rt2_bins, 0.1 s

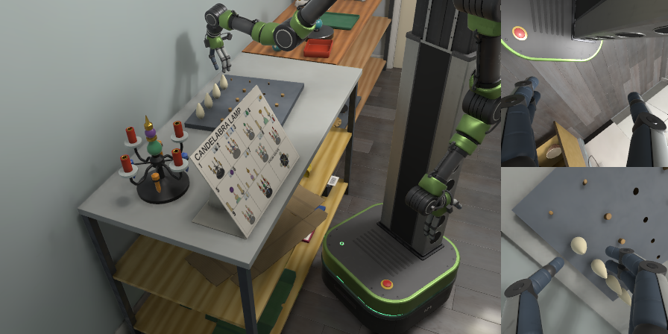R 310 -782 906, -2 23 -97, -8 97 23, 61, tips 0 -39 146, 12 38 146, -12 38 146. L 20 222 612, -39 0 -92, -92 0 39, 126, tips 0 75 145, 12 -74 147, -12 -74 147. Base. Camera 1130 872 1810, -38 -68 -62, -84 53 -7

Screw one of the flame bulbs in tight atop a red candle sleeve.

0 128 128 118 128 128 126 152 128 128 128 128 128 128 128 128 128 128 128 128 128 128 128 0 128 128 128 128 128 128 128 128 128 128 128 128
